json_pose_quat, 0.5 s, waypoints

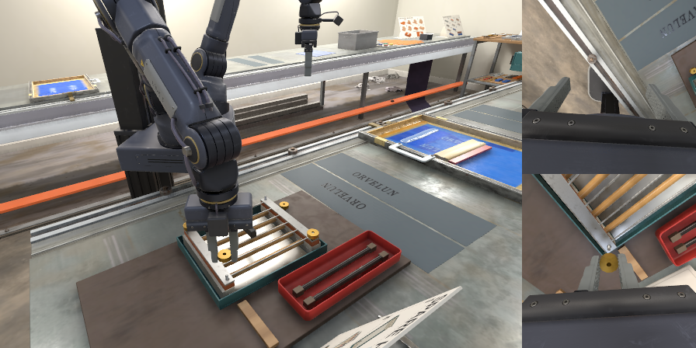R 300 -620 126, 0 0 -100, 99 16 0, 25. L 442 57 330, 0 0 -100, 0 -100 0, 110. Base. Camera 440 -1064 544, -13 87 -48, 99 13 -3
{"right": {"position": [0.300, -0.620, 0.126], "rotation": [0.001, 0.649, 0.761, -0.003], "gripper": 0.025}, "left": {"position": [0.442, 0.057, 0.330], "rotation": [0.001, -1.000, 0.000, 0.001], "gripper": 0.110}, "base": [0.000, 0.000, 0.000]}

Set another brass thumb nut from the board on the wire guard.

{"right": {"position": [0.300, -0.620, 0.102], "rotation": [0.001, 0.648, 0.761, -0.003], "gripper": 0.000}, "left": {"rotation": [0.000, -1.000, 0.000, 0.000]}}
